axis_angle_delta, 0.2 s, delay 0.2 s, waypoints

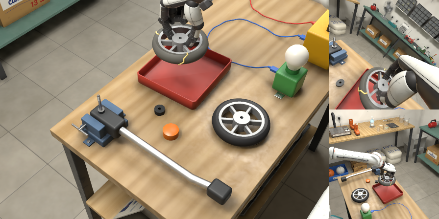R 700 -130 165, -1 0 -100, 99 10 -1, 22, tips 22 38 176, 22 98 178, 9 64 89, -15 61 79, -31 59 72. Camera 171 565 878, 42 -49 -76, -77 -64 -1

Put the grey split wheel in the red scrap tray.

position: -0.4 -2.3 -6.9; rotation: -0.88 0.09 -0.46 0.4; gripper: 0.6; thumb: 0.3 3.1 -1.0; index: 0.4 -3.2 -1.0; middle: 0.0 -0.1 0.0; ring: 0.0 0.1 0.0; little: 0.1 0.0 0.0
